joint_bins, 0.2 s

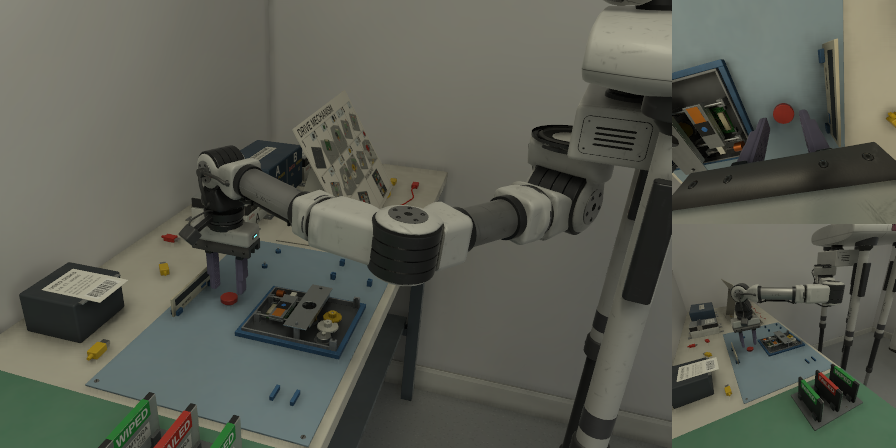R joints -68 92 87 87 89 93 64, 758 240 40, 1 0 -100, 99 13 1, 42. Torso joints 604. Base. Camera 192 977 584, 39 -82 -42, -90 -44 3

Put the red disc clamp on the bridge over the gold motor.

128 127 129 128 129 127 128 98 128 128 128 128
